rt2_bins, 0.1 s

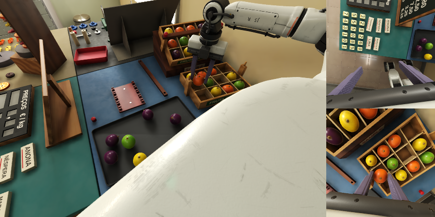R 396 -501 84, 0 1 -100, -92 -39 -1, 50. L 364 249 280, 0 0 -100, 0 -100 0, 128. Base. Head -42 52. Camera 126 -50 515, 46 -41 -79, -67 -74 0

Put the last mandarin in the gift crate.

0 128 128 126 127 129 128 159 128 128 128 128 128 128 0 128 128 128 128 128
